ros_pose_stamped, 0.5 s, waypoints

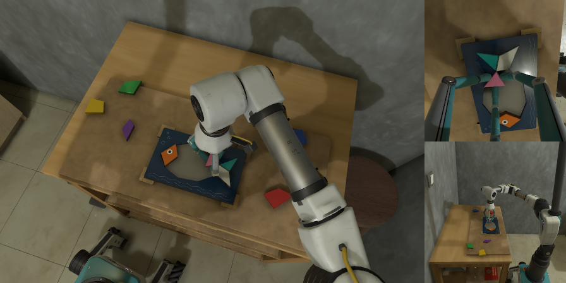R 527 -196 37, 0 -1 -100, -88 48 0, 21, tips 0 -16 199, 15 9 200, -15 9 199. Base. Camera 292 -288 734, 37 15 -92, 44 -90 3
pose: {position: {x: 0.5266, y: -0.1957, z: 0.0375}, orientation: {x: 0.510, y: -0.860, z: 0.002, w: 0.002}}
gripper: {position: 0.0207}
thumb: {thumb_x: 0.0000, thumb_y: -0.0158, thumb_z: 0.1992}
index: {index_x: 0.0149, index_y: 0.0086, index_z: 0.1995}
middle: {middle_x: -0.0148, middle_y: 0.0088, middle_z: 0.1994}
base: {forward: 0.0000, left: 0.0000, turn_left: 0.000}

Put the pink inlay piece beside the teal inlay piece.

pose: {position: {x: 0.5267, y: -0.1957, z: 0.0376}, orientation: {x: 0.511, y: -0.860, z: -0.001, w: 0.000}}
gripper: {position: 0.0276}
thumb: {thumb_x: 0.0000, thumb_y: -0.0196, thumb_z: 0.1993}
index: {index_x: 0.0175, index_y: 0.0101, index_z: 0.1996}
middle: {middle_x: -0.0173, middle_y: 0.0102, middle_z: 0.1995}
base: {forward: 0.0000, left: 0.0006, turn_left: 0.000}
